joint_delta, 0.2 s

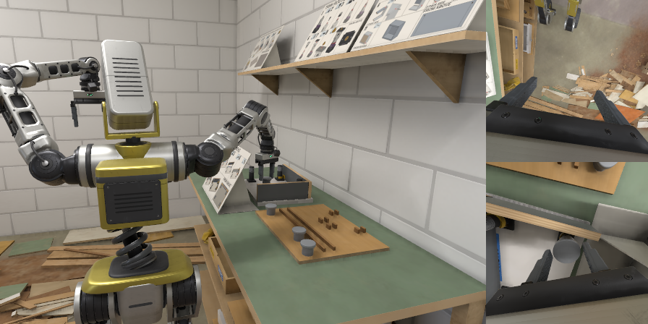R joints -46 135 -10 61 -24 64 126, 439 -574 967, 0 0 -100, -41 91 0, 58. L joints 154 29 -122 89 -37 99 -132, 373 153 1246, 0 0 -100, 0 100 0, 110. Torso joints 401. Base. Camera -930 -49 1371, 93 -28 -22, -28 -96 1

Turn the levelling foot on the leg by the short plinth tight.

R504473545498440514268500 B500500500
